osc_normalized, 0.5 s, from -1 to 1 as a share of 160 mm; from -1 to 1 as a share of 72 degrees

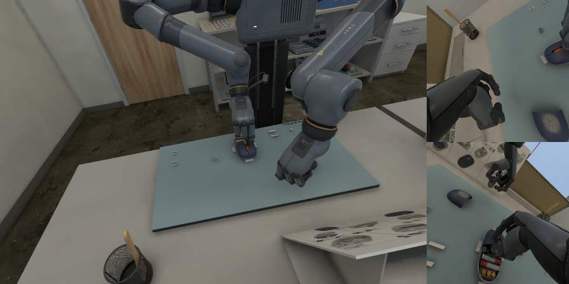R 442 -142 818, 1 1 -100, 100 -1 1, 2, tips 17 36 123, 25 67 125, 6 43 75, -13 40 66. L 633 -30 836, -17 30 -94, -47 82 34, 6, tips 17 -30 107, 25 -62 109, 6 -44 75, -13 -40 66. Base. Camera 992 -180 1259, -77 -11 -63, -3 99 -14

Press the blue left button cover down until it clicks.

[0.001, 0.001, -0.100, 0.000, 0.000, 0.000, 0.93, 0.000, 0.000, 0.000, 0.001, 0.019, 0.006, 0.000, 0.000, 0.000, 0.000, 0.000, 0.000, 0.000, 0.000, 0.000, 0.000, 0.000, 0.000, 0.87, 0.000, 0.000, 0.000, 0.000, 0.000, 0.000, 0.000, 0.000, 0.000, 0.000, 0.000, 0.000, 0.000, 0.000, 0.000]
